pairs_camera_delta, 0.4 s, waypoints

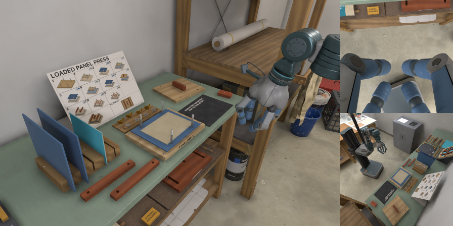R 251 25 724, -22 71 67, 98 15 16, 29, tips 0 -24 157, 24 0 157, 0 24 157, -24 0 157. Base. Camera 666, 2 -84 -54

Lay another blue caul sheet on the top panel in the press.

position x=-1 y=+0 z=-2 grip=+1 thumb thumb_x=+0 thumb_y=+0 thumb_z=+0 index index_x=+0 index_y=+0 index_z=+0 middle middle_x=+0 middle_y=+0 middle_z=+0 ring ring_x=+0 ring_y=+0 ring_z=+0 | base forward=+0 left=+0 turn_left=+11.0
